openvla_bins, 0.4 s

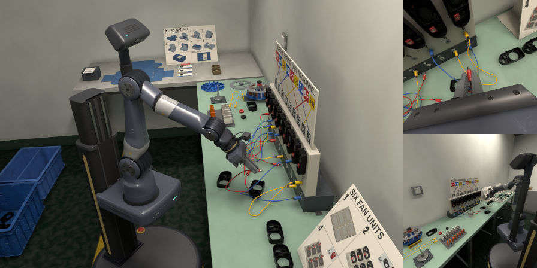R 201 130 1359, 70 66 27, -14 50 -86, 11. Base. Camera 956, -6 -87 -49

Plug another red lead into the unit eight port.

197 126 151 126 101 114 0 128 128 128
